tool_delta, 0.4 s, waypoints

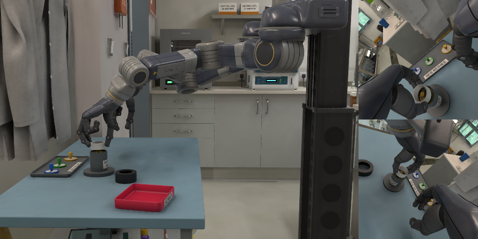R -187 210 1365, 0 100 0, -85 0 -53, 24, tips 15 28 125, 24 66 126, 7 66 125, -10 40 66, -22 39 59. L -239 237 1225, 0 100 0, 99 0 -11, 37, tips 15 -20 124, 24 -72 126, 6 -72 125, -10 -40 61, -21 -39 55. Base. Camera 331, 0 14 99, 100 0 0

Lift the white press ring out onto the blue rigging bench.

R500500500t500500500i500500500m500500500r500500500l500500500 L447500483500500500485t501492499i499504499m500502500r500499497l500499497 B500500500
